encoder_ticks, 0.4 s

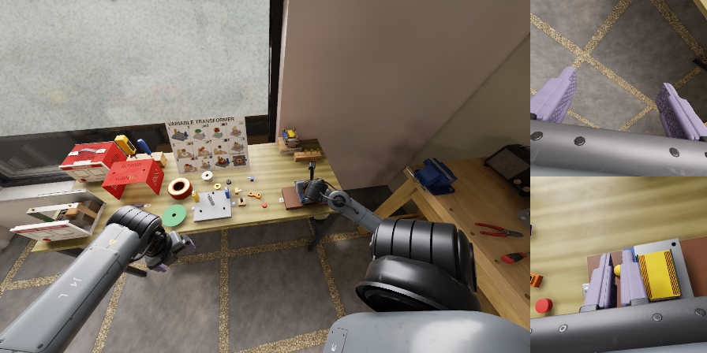R joints -40 25 30 124 -11 -62 -119, 320 -575 984, 45 -54 -71, -77 -64 0, 12. L joints 97 -5 -119 67 -65 18 -35, 533 -39 1030, 0 -1 -100, -33 -94 1, 94. Torso joints 545. Base. Head -58 52. Camera 200 -64 1672, 33 -52 -79, -85 -53 0
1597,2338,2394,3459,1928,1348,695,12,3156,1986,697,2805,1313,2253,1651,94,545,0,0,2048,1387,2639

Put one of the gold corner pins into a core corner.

1650,2318,2463,3465,1811,1324,720,0,3155,1985,697,2804,1313,2253,1651,94,546,0,0,2048,1387,2639
